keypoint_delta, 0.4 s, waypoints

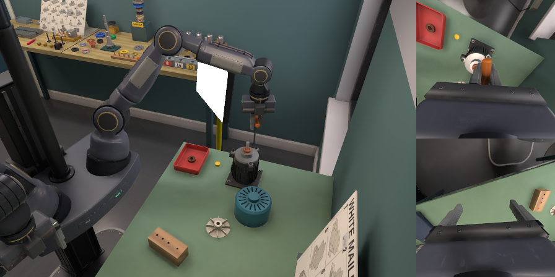R -380 669 381, 0 100 0, 52 0 85, 110. L 175 701 940, 0 100 0, 100 0 0, 16. Camera 1751, 0 63 78, 100 0 0

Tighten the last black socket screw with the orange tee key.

R500500500500500500500500500 L467500508474500517521500485
